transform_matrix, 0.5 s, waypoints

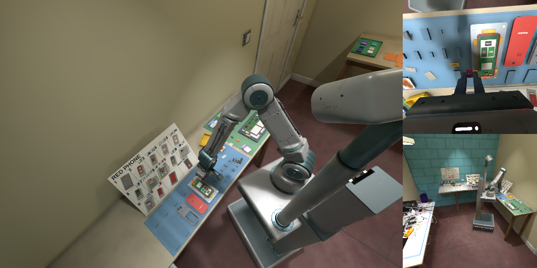R 291 344 71, 14 7 -99, -43 90 0, 15. Base. Camera -121 480 985, 58 -21 -79, -43 -90 -8
matrix: -0.892 -0.428 0.145 0.291 -0.422 0.904 0.071 0.344 -0.161 0.002 -0.987 0.071; gripper: 0.015
base: 0.000 0.000 0.000

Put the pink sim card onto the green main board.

matrix: -0.896 -0.420 0.144 0.240 -0.415 0.907 0.069 0.366 -0.160 0.002 -0.987 0.040; gripper: 0.012
